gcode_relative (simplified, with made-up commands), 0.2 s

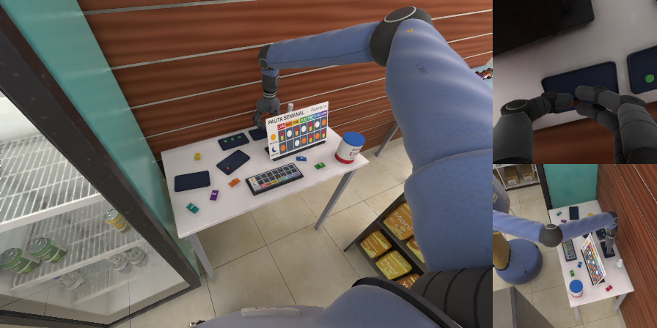R 946 -304 37, 1 0 -100, 15 99 0, 3, tips 0 -14 158, 15 10 159, -15 13 160. Base. Camera 136 -23 685, 66 -14 -74, -21 -98 0

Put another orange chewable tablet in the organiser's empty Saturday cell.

G91 G1 X-10.9 Y2.4 Z42.2 A0.2 B0.3 C1.4 S0.4
